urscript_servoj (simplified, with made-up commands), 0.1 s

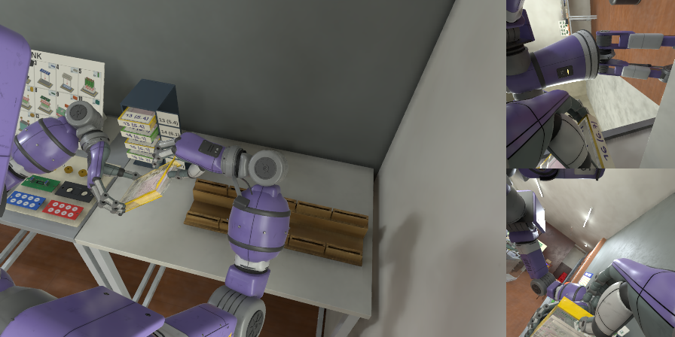R joints 58 16 -5 101 107 -92 -43, 422 -33 318, -10 73 -68, -10 67 73, 22, tips 15 28 124, 24 65 125, 6 66 125, -10 40 63. L joints 61 36 -33 91 121 -103 -143, 405 78 188, 9 -86 -51, 99 12 -2, 90, tips 14 10 123, 21 -95 125, 4 -95 126, -13 -96 122. Torso joints 485. Base. Camera 24 -382 857, 64 25 -72, 40 -91 5
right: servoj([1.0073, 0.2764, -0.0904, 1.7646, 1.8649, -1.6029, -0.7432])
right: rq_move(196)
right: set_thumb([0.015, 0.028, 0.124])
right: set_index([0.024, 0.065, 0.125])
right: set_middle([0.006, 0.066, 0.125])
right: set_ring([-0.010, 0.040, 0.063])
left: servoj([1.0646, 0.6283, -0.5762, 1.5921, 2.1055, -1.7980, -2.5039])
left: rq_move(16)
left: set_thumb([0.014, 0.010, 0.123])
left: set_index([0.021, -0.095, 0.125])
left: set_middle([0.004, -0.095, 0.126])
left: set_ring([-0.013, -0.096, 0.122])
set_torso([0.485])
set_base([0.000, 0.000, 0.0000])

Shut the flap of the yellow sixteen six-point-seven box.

right: servoj([0.9850, 0.2757, -0.0892, 1.7613, 1.8616, -1.6034, -0.7693])
right: rq_move(194)
right: set_thumb([0.015, 0.027, 0.124])
right: set_middle([0.006, 0.067, 0.125])
right: set_ring([-0.010, 0.040, 0.066])
left: rq_move(55)
left: set_thumb([0.014, -0.029, 0.126])
left: set_index([0.020, -0.066, 0.124])
left: set_middle([0.005, -0.080, 0.125])
left: set_ring([-0.012, -0.091, 0.122])
set_base([0.000, 0.000, -0.0003])
